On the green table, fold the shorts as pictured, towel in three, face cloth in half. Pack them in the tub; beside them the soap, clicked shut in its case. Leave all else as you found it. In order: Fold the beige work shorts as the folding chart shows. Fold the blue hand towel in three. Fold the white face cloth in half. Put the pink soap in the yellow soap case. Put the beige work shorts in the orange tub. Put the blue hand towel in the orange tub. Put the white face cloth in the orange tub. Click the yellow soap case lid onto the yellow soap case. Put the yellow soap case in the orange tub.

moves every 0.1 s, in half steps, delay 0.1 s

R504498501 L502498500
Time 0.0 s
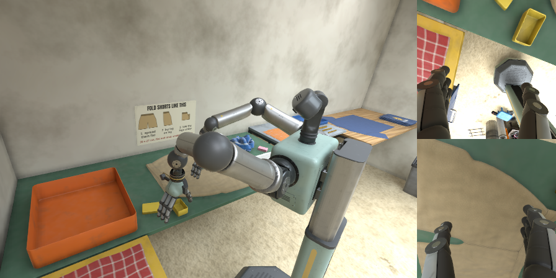C524 R511679529501600500434500425126t500425645i523574647m500574647r477574647e580582546 L484663431500600500566500575126t500576645i523426647m500426647r477426647e515562368

R506496501 L502494502500490500500
R509490504502502500500 L498488508498476500500
R511486506502504502500 L496482511496466499500
R512484509502504502500 L496482511498464498500
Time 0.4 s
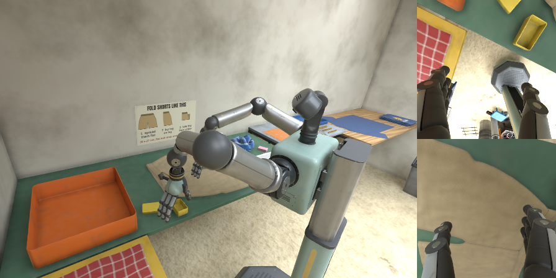C524 R512678530501600501433501426126t500425645i523574647m500574647r477574647e581581547 L484662432501600499556500583126t500576645i523426647m500426647r477426647e515562369

R514484509502504500500 L495482513498464498500
R515482507502506500500 L494484511498464498500
R514482509502506502500 L494484511500464498500
R516482510502506502500 L494482511500464498500
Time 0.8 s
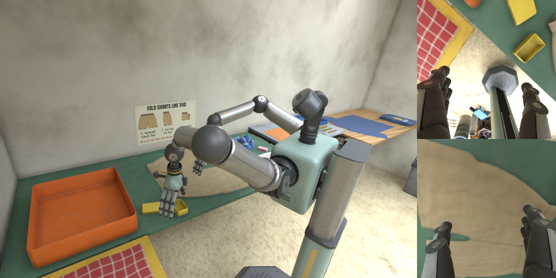C524 R515675532500600502430501428126t500425645i523574647m500574647r477574647e584579549 L482659434503600499532500595126t500576645i523426647m500426647r477426647e514560373

R518480510502506500500 L496480511498462498500
R518478512502506500500 L496482511498464498500
R517478514502506502500 L494484511500464498500
R518478512502506502500 L494484511500464498500
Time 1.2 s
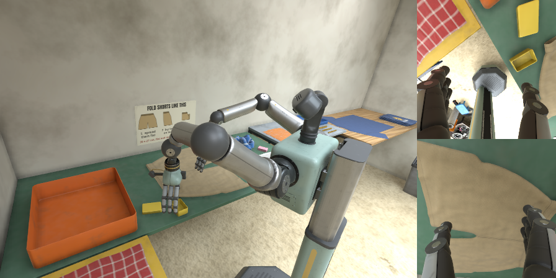C524 R518671534499600503427501432126t500425645i523574647m500574647r477574647e587576552 L480655437505600500504500600126t500576645i523426647m500426647r477426647e513559375

R520476512504506501500 L496482511501464496500
R520476512504506501500 L496482511500464498500
R522476513502508502500 L496484509500464498500
R521474515502508502500e520476504 L496482511500464498500
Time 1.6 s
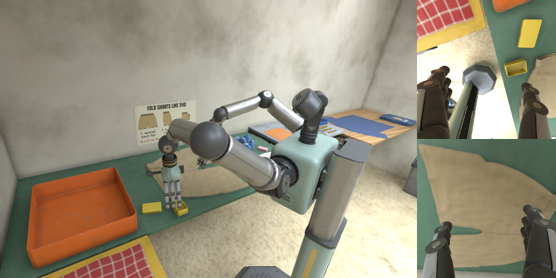C524 R521666537498600506424502435126t500425645i523574647m500574647r477574647e591573554 L478652439507600502477500597126t500576645i523426647m500426647r477426647e513559376

R521472515503508503500e520466494 L496482511500464498500
R521472515504508501500e520468494 L494482509502464498500
R522474513502508500500 L494484509502464498500
R523472515502508500500 L494482511502464498500
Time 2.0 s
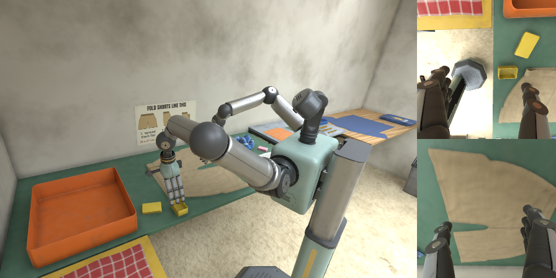C524 R525660540496600508420502440126t500425645i523574647m500574647r477574647e596567555 L477648442508600505451500587126t500576645i523426647m500426647r477426647e512559377

R523472517503508503500 L495484513500464498500
R523472517503508503500 L496482511500464498500
R523472515503508503500e520478500 L496482511502464498500
R524470513503508503500e522468491 L496484511504464499500e503494503
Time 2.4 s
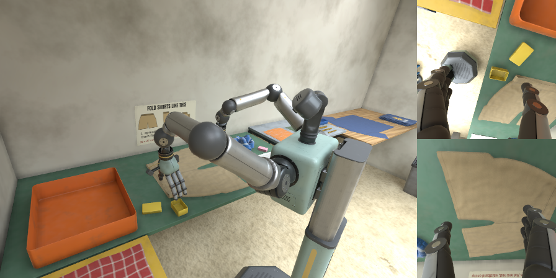C524 R530654544495599510416502445126t500425645i523574647m500574647r477574647e602563557 L475645444508599508429500571126t500576645i523426647m500426647r477426647e512559377

R524472513504510501500e522470491 L496484509502464498500e507490506
R523472515504510501500 L496482509502464498500
R523472517502508502500 L495482513502464498500
R523472517502508502500 L495482513502464498500
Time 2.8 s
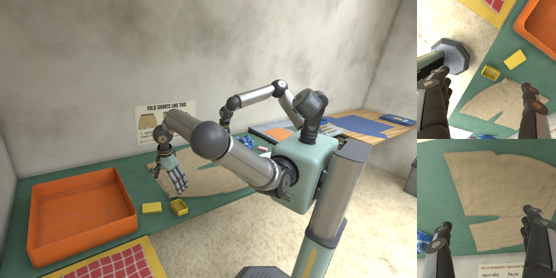C524 R534648547495599514413502451126t500425645i523574647m500574647r477574647e607557556 L473642447507599512413500549126t500576645i523426647m500426647r477426647e513559377

R525472518504508501500 L496482511502464500500
R523472515504508501500e520480494 L496482509504464501500
R522472513503508503500e523472487 L496484509504464501500
R522472513503508503500e523474487 L496484509502464500500
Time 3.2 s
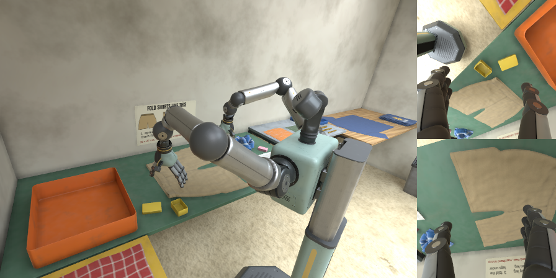C524 R538643551494599516410502457126t500425645i523574647m500574647r477574647e613554556 L472638449504599516403500523126t500576645i523426647m500426647r477426647e513559376

R521472515502508502500e522482492 L496482511502464500500
R521476517502508500500e519488498 L495482513504464501500
R521476515504508501500 L495482513504464501500
R522474513503508503500 L496482511504464501500
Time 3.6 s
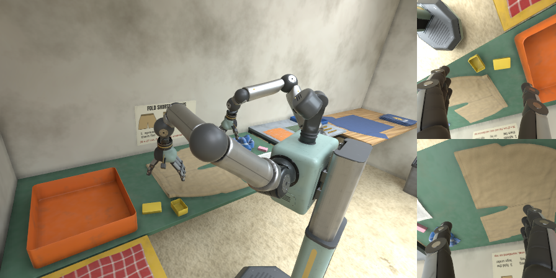C524 R542637554494598518407502462126t500425645i523574647m500574647r477574647e618549555 L470635452499598518400500495126t500576645i523426647m500426647r477426647e512560375

R520474512503508503500 L496482509502464500500
R520476512502506500500 L498482510502464500500
R520478512502506500500 L496484511504464501500
R518480512502506502500e516486491 L496484511503464503500e508482512
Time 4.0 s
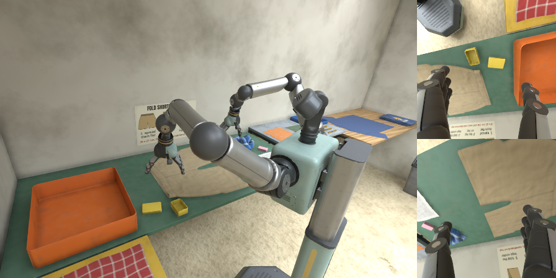C524 R546632557494598521406501467126t500425645i523574647m500574647r477574647e623547555 L468631454494598519405500468126t500576645i523426647m500426647r477426647e513559376

R518480512503506503500e516482485 L496482511502464502500e511476517
R518478512504506501500e514482483 L497480512502464502500e507482516
R516480510502506500500e511488488 L497482512503464503500
R514482509502506500500e511492494 L496482511503464503500
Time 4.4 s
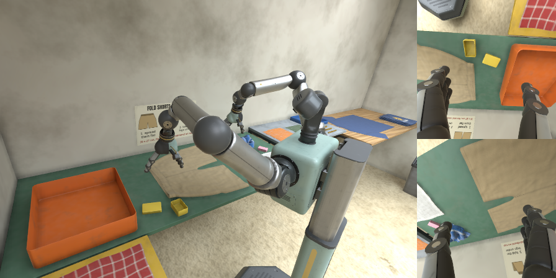C524 R549628559494597523404501471126t500425645i523574647m500574647r477574647e627543552 L467628457487597518417500444126t500576645i523426647m500426647r477426647e514556378

R514484509502504502500e511494498 L495484513502464502500
R514486509502504502500 L495482513502464502500
R514486509502504500500 L497482514503464503500
R513486507502504500500 L496482511503464503500
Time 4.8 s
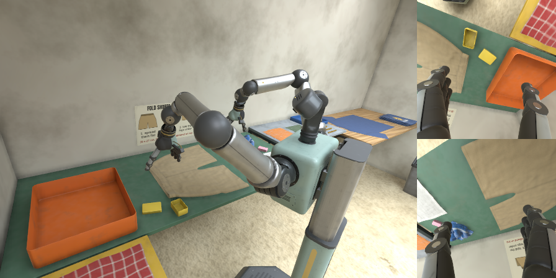C524 R552624561494597525403500475126t500425645i523574647m500574647r477574647e631542552 L465624460480597515438500421126t500576645i523426647m500426647r477426647e515553382

R509488504 L496486507502474502500
L502494502500488500500
L504498501
hold
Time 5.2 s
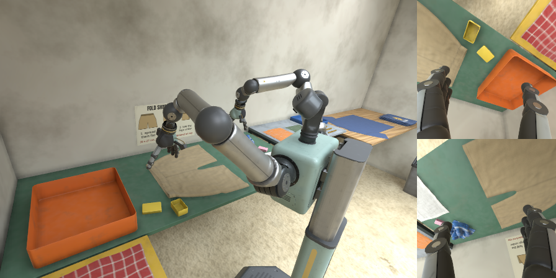C524 R553623562494597525403500476126t500425645i523574647m500574647r477574647e632541551 L464623461478597513449500414126t500576645i523426647m500426647r477426647e515551385

hold
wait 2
R506498499 L506496499
hold
hold
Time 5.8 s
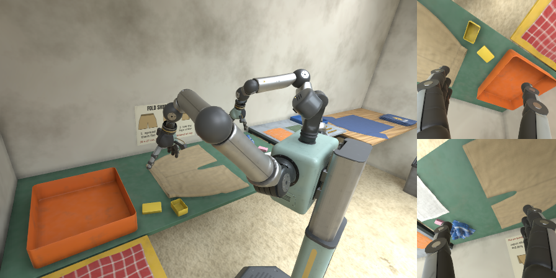C524 R553623562494597525403500476126t500425645i523574647m500574647r477574647e632541551 L464623461478597513449500414126t500576645i523426647m500426647r477426647e515551385

hold
B500501499
B501508493
B503521484
B506535473
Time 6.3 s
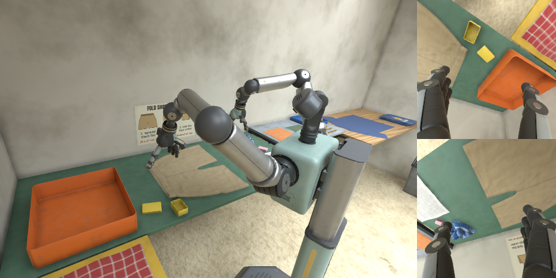C524 R554623562494597525403500477126t500425645i523574647m500574647r477574647e632541551 L464622462478597513448500415126t500576645i523426647m500426647r477426647e514551385

B508546464
B509554458
B510557455
B511557455
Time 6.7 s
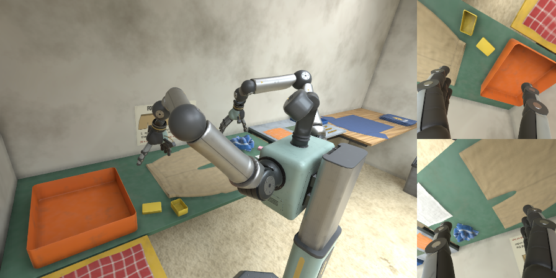C524 R550623557497597526401500487126t500425645i523574647m500574647r477574647e627541538 L451623466480597515440500420126t500576645i523426647m500426647r477426647e493551385

B510553458
B508544464
B506534472
B503521483
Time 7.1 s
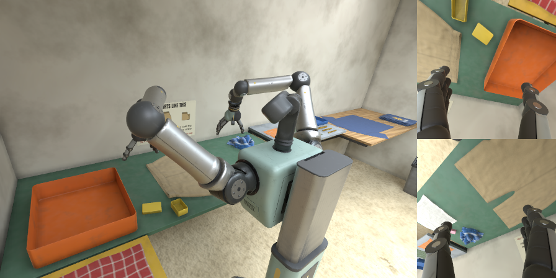C524 R546623551500597526400500499126t500425645i523574647m500574647r477574647e621541523 L436623473482597518430500429126t500576645i523426647m500426647r477426647e468551388

B501508493
hold
hold
hold
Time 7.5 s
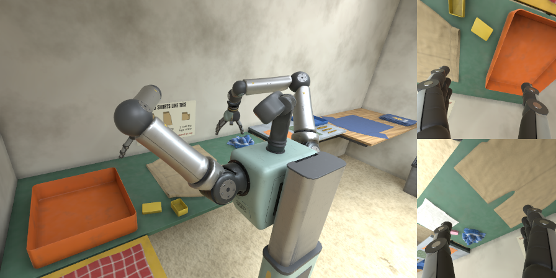C524 R546623550501597526400500502126t500425645i523574647m500574647r477574647e619541519 L433623476482597519428500431126t500576645i523426647m500426647r477426647e462551389

hold
hold
hold
L504496499
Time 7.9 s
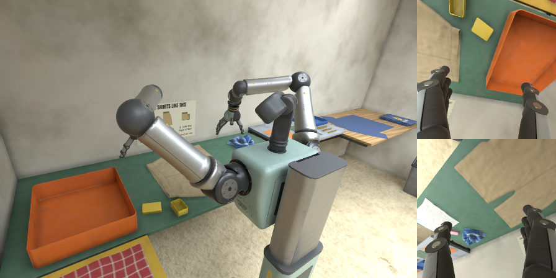C524 R545623550501597526400500502126t500425645i523574647m500574647r477574647e619541519 L433623476482597519428500431126t500576645i523426647m500426647r477426647e462551389

hold
hold
hold
L501498496
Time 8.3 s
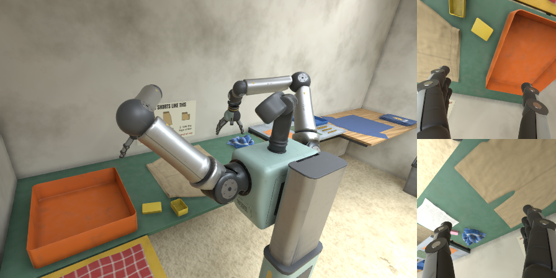C524 R546623550501597526400500502126t500425645i523574647m500574647r477574647e619541519 L433623476482597519428500431126t500576645i523426647m500426647r477426647e462551389

L497498493500498500500
L494496489502496498500
L489496483504494499500
L487496477504492499500e500506480
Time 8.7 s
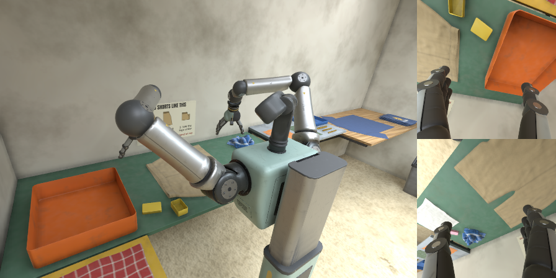C524 R546623550501597526400500502126t500425645i523574647m500574647r477574647e619541519 L432622475483597519429501430126t500576645i523426647m500426647r477426647e462552388

L484496472505490497500e503504478
L480496467505490495500e500508471
L477500462507488495500e497514467
L476502458507486495500e498518463
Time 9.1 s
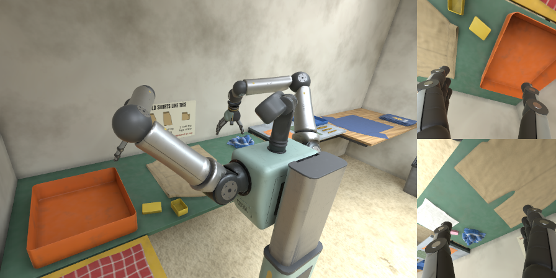C524 R546623550501597526400500502126t500425645i523574647m500574647r477574647e619541519 L428622469484596521434505425126t500576645i523426647m500426647r477426647e462554382

L477506456508484493500e496522460
L477508454510484492500e497526458
L479514455510484490500e495532456
L483518455511484488500e495538456
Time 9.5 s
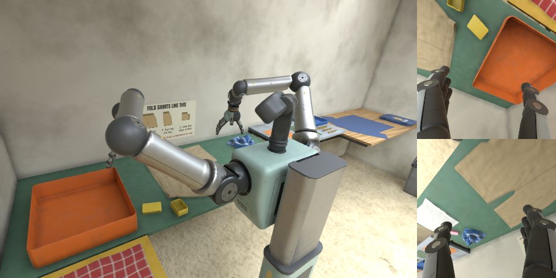C524 R546623550501597526400500502126t500425645i523574647m500574647r477574647e619541519 L422623460486595526443514419126t500576645i523426647m500426647r477426647e461559372

L485524458511486488500e495542456
L490530461511486486500e493546458
L495536466512486484500e490552461
L500542473514488483500e489558465
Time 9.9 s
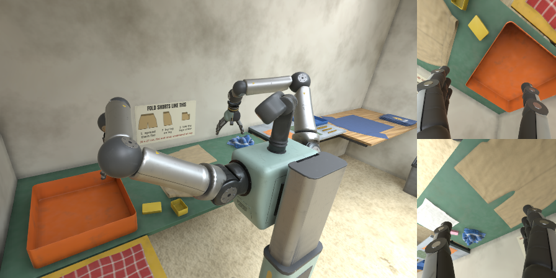C524 R546623550501597526400500502126t500425645i523574647m500574647r477574647e619541519 L418629451492594533455526415126t500576645i523426647m500426647r477426647e460568361

L504548482514490481500e488562469
L512550492512494480500
L520554504512496480500
L527554516513498478500e479574493
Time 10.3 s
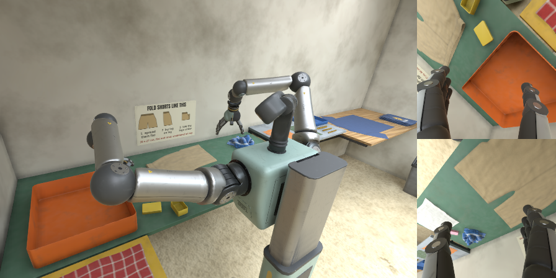C524 R546623550501597526400500502126t500425645i523574647m500574647r477574647e619541519 L418640447503590543466541416126t500576645i523426647m500426647r477426647e458582354

L533554528513500478500e477574503
L539552537511504478500e473576513
L547548549510508480500e472570525
L555542559508512481500e468566534
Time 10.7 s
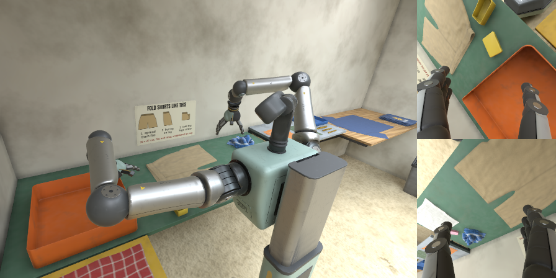C524 R546623550501597526400500502126t500425645i523574647m500574647r477574647e619541519 L425652453518584551474554420126t500576645i523426647m500426647r477426647e453598354

L562538564508514481500
Re494500501 L567530570508516483500e471556551
L572524573505518487500e471550559
L579516580504522489500e466540572
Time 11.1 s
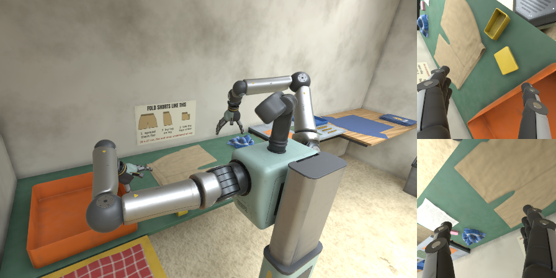C524 R546623550501597526400500502126t500425645i523574647m500574647r477574647e619541519 L437660466534577553475562426126t500576645i523426647m500426647r477426647e447610362

L580514576502524492500e469526577
L579506570499524496500e475516580
L578502564498524498500e477504581
L576500557498526502500e480490582
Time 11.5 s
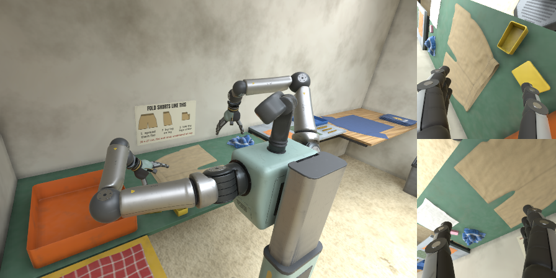C524 R546623550501597526400500502126t500425645i523574647m500574647r477574647e619541519 L456664484549574546465565432126t500576645i523426647m500426647r477426647e440617382

L571498550495524505500e482478582
L566496545494524509500e491472582
L559494537494522511500e494464576
L551494529491520514500e498456575
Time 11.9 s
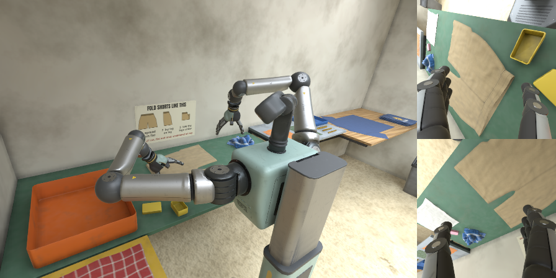C524 R546623550501597526400500502126t500425645i523574647m500574647r477574647e619541519 L469664494553577535452561437126t500576645i523426647m500426647r477426647e438613395

L542494521490520516500e501452570
L533494517492518519500e509446565
L526496514491516521500e512444560
L517494508491514523500e515444554
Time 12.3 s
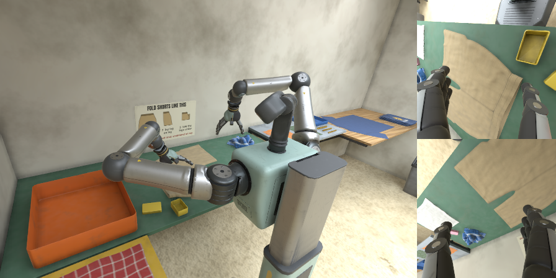C524 R546623550501597526400500502126t500425645i523574647m500574647r477574647e619541519 L478663499548585522436550442126t500576645i523426647m500426647r477426647e438602410

L507492504491510523500e519442547
L502492502491508523500e522436541
L494490501491508523500e525438538
L488488497491506523500e527440535
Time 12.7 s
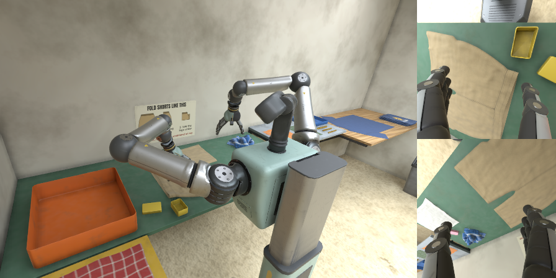C524 R546623550501597526400500502126t500425645i523574647m500574647r477574647e619541519 L479663501534593512424535445126t500576645i523426647m500426647r477426647e442589419

L484488497491504523500e527446528
L482486496493502521500e526450522
L480484496494502519500e525454518
L479484493494502517500e525458516
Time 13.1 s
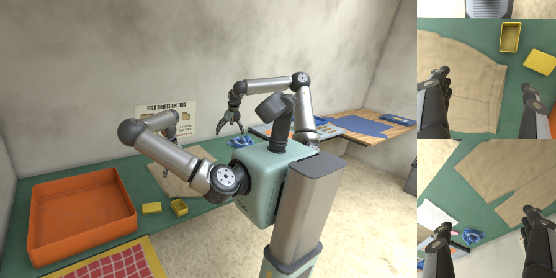C524 R546623550501597526400500502126t500425645i523574647m500574647r477574647e619541519 L476660500519598505418519446126t500576645i523426647m500426647r477426647e447577425

L479484493496500518500e524462513
L481486494497500516500e522468511
L485486495497500514500e518474510
L487488495498498510500e516478510
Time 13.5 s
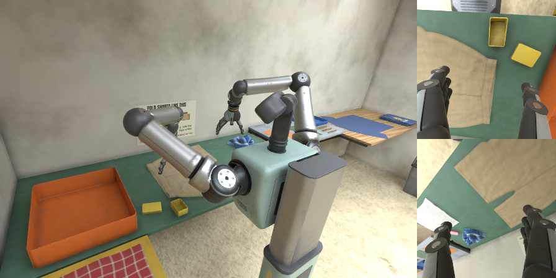C524 R546623550501597526400500502126t500425645i523574647m500574647r477574647e619541519 L470657499507600502416507446126t500576645i523426647m500426647r477426647e452568427

L489490496498498508500
L493492496499500506500
hold
L500498498500500502500
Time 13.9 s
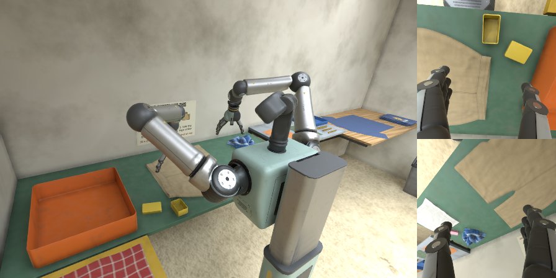C524 R546623550501597526400500502126t500425645i523574647m500574647r477574647e619541519 L468655498501600500417501445126t500576645i523426647m500426647r477426647e455565427

hold
hold
hold
R505508495500498500500t500503500i500497500m500497500r500497500 L502502498t500496500i500504500m500504500r500504500
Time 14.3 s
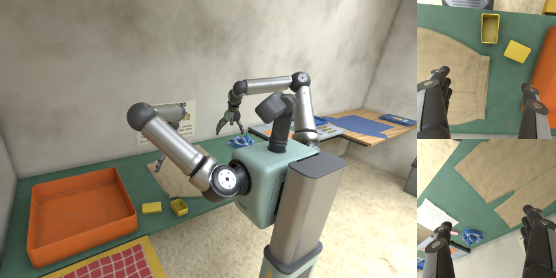C524 R546623550501597526400500502126t500425645i523574647m500574647r477574647e619541519 L467655498500600500417500445126t500576645i523426647m500426647r477426647e455565427

R510518492498496500500t500507500i500493500m500493500r500493500 L504508499t500493500i500507500m500507500r500507500
R512524492496494499500t500510500i500490500m500490500r500490500 L504512499t500490500i500510500m500510500r500510500
R512528492496492499500t500511500i500490500m500490500r500490500 L504514501t500489500i500510500m500510500r500510500
R514530491498492500500t500509499i500490499m500490499r500490499 L504516501t500490500i500511500m500511500r500511500
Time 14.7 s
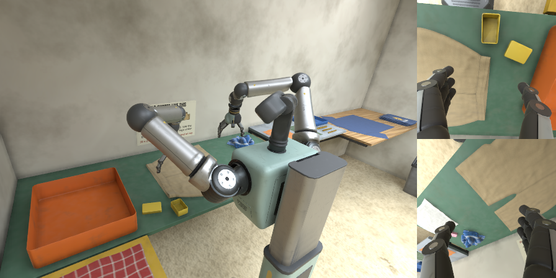C524 R547627549500597524400501499115t500432646i523565647m500565647r477565647e620542521 L468658498500600500417500445115t500568645i523435647m500435647r477435647e455566428

R515532489498492500500t500507500i500489500m500489500r500489500 L504518499t500492500i500511500m500511500r500511500
R515536487496490499500t500506500i500489500m500489500r500489500 L504518499t500494500i500511500m500511500r500511500
R517538487494490499500t500506500i500489500m500489500r500489500 L504518501t500495500i500511500m500511500r500511500
R519540488496490499500t500507500i500489500m500489500r500489500e511514515 L504520501t500494500i500511500m500511500r500511500
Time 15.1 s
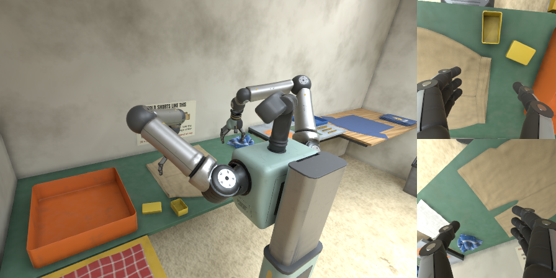C524 R550635546500598522400501492094t500441646i523552647m500552647r477552647e623545525 L468662499500600500417500445093t500559646i523448647m500448647r477448647e454568429

R519544488496490499500t500508500i500489500m500489500r500489500e509514514 L504522499t500493499i500511500m500511500r500511500e500506510
R519544488496488499500t500508499i500488500m500488500r500488500 L504522499t500491499i500511500m500511500r500511500
R519544486494488499500t500509499i500488500m500488500r500488500 L504522501t500490500i500512500m500512500r500512500
R519546486494488499500t500510500i500495500m500495500r500495500 L506526501t500490500i500505500m500505500r500505500
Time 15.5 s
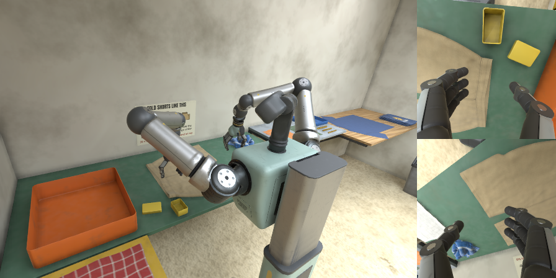C524 R554645544499598518401502484073t500449645i523539647m500539647r477539647e626549528 L469667499500600500417500445073t500551645i523460647m500460647r477460647e453569431

R520550484494488499500t500510500i500495500m500495500r500495500 L506526501t500490500i500505500m500505500r500505500
R519550486494488499500t500510500i500497500m500497500r500497500 L504524501t500490500i500504500m500504500r500504500
R522548484494488499500t500510500 L504526499t500490500
R522548484494486499500t500502500i500498500m500498500r500498500e508540530 L504526499t500498500
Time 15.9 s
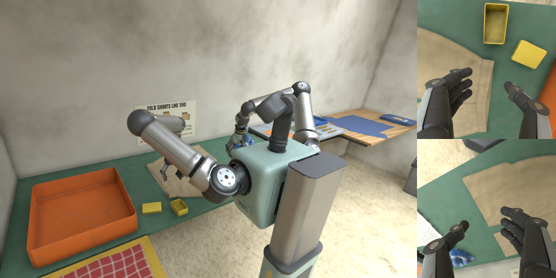C524 R558656541498599514403502475057t500459645i523533647m500533647r477533647e628554533 L469673500500600500417500445056t500541645i523467647m500467647r477467647e453572433

R519550486496488499500t500510499i500493499m500493499r500493499e506542530 L504524499t500490498i500506499m500506499r500506499
R521550486496488499500t500502500i500499500m500499500r500499500 L504526501t500498500i500500499m500500499r500500499
R519548486494488499500i500499500m500499500r500499500 L504526501t500497500i500501500m500501500r500501500
R520548484494488499500t500501500i500503500m500503500r500503500e503538525 L504524499t500499500i500498500m500498500r500498500
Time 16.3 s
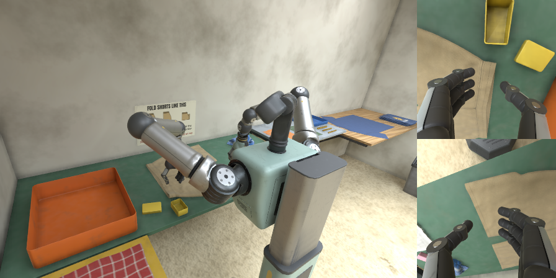C524 R562666538498600510406502465047t500465645i523530647m500530647r477530647e630561538 L470679500500600500417500445047t500534645i523470646m500470646r477470646e452576435

R519546486496488499500i500502500m500502500r500502500e504546528 L504524499t500499500
R519544486496488499500e503544523 L504522501i500499500m500499500r500499500e494526511
R517544487496488499500 L506522501e490532508
R515542487496490499500 L504520501
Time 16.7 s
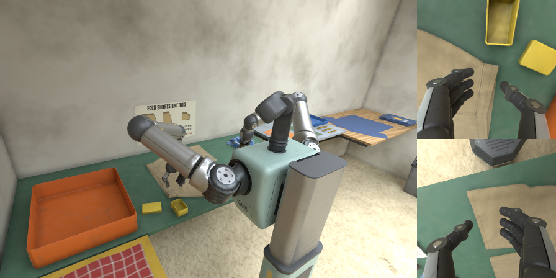C524 R566677535498600506410501457049t500466645i523532647m500532647r477532647e632570543 L471684500500600500417500445048t500534645i523469646m500469646r477469646e451579437

R517540487497490497500e503536517 L502520500
R515536487496490499500e508548520 L502518498
R515534489496492499500 L504518499
R514530491496492499500 L504516501
